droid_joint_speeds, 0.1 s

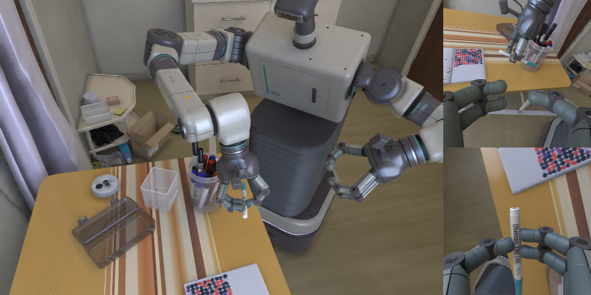R joints 133 13 -99 69 -69 73 -67, 698 96 830, 10 30 -95, 54 -82 -20, 4, tips 0 -11 128, 12 10 130, -12 10 130. L joints 62 77 -16 113 -60 65 -114, 605 236 936, 37 -74 -56, -83 -54 17, 25, tips 0 22 129, 12 -20 130, -12 -20 130. Torso joints 34. Camera 1119 280 1412, -64 -39 -66, -54 84 3

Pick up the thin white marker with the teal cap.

[-0.01, 0.37, 0.16, 0.34, -0.04, -0.43, 0.36, 1.00, 0.000, 0.000, 0.000, 0.000, 0.000, 0.000, 0.000, 0.000, 0.000, 0.56, -0.47, -0.50, 0.03, -0.46, 0.09, 1.15, 0.81, 0.000, 0.000, 0.000, 0.000, 0.000, 0.000, 0.000, 0.000, 0.000, -0.001]
